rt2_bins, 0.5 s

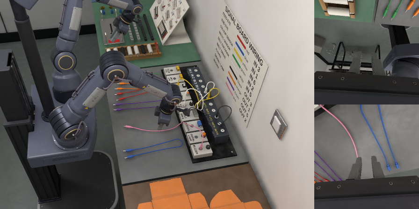R 464 -159 114, -19 11 -97, -29 -95 -5, 22. L 320 403 217, -56 0 -83, 1 -100 0, 22. Base. Camera 213 -1123 1328, 16 66 -73, 98 -21 3

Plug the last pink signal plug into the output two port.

0 89 170 110 145 199 121 205 128 128 128 128 128 128 204 128 128 128
